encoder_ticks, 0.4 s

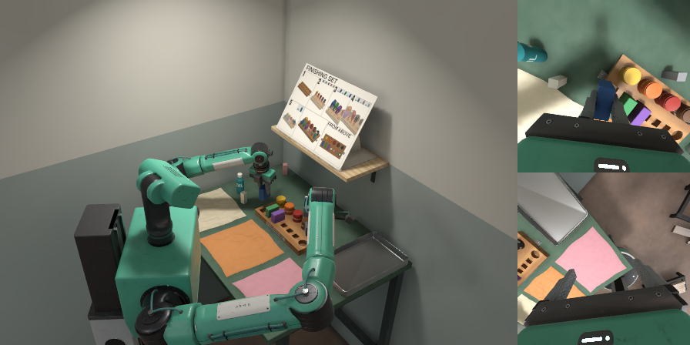R joints 106 9 -85 87 -74 98 -99, 534 68 266, 0 0 -100, 0 -100 0, 110. L joints -45 74 58 110 76 -99 57, 395 648 112, 10 12 -99, 79 -61 1, 25. Torso joints 542. Base. Camera 299 -1094 1321, 3 84 -54, 100 -5 -1
3259,2148,1086,3042,1206,3168,916,110,1536,2890,2708,3295,2908,918,2695,25,542,0,0,2048

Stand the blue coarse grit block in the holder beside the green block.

3259,2148,1086,3042,1206,3168,917,110,1542,2888,2701,3315,2929,932,2545,21,542,0,0,2048
